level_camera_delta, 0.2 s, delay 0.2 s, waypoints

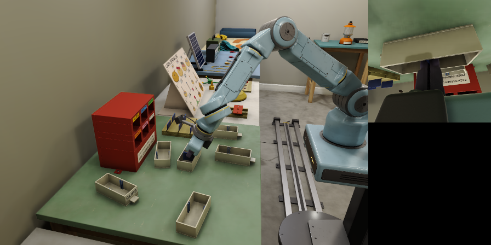R 17 517 794, -41 90 12, -30 0 -96, 1. Base. Camera 552, 0 45 89, 100 1 0

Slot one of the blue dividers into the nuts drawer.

R500504500500502500499 B500500500
